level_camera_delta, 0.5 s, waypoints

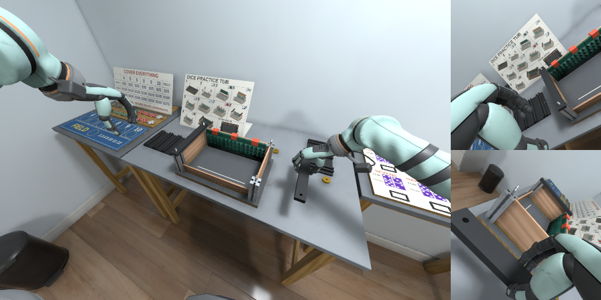R 252 397 328, 1 100 0, -90 0 44, 25, tips 13 20 104, 20 57 105, 6 57 105. L -256 194 317, 0 100 0, -20 0 -98, 40, tips 13 -13 105, 20 -65 106, 6 -66 106. Base. Camera 517, -2 67 74, 100 3 0

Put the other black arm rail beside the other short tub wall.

R406452536500499500485t501518495i499491498m499490496 L500500500500500500501t500500500i500500500
